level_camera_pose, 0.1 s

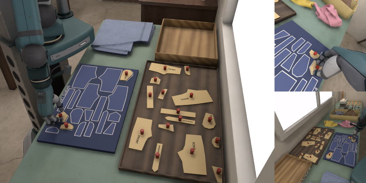R -276 699 651, 19 90 39, -17 42 -89, 21, tips 16 29 125, 24 64 126, 7 65 125. Base. Camera 738, 0 67 74, 100 0 0
R431675413519590539483542411021t500500500i500500500m500500500 B500500500

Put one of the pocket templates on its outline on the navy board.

R431675413519590539483542411020t500500499i499500500
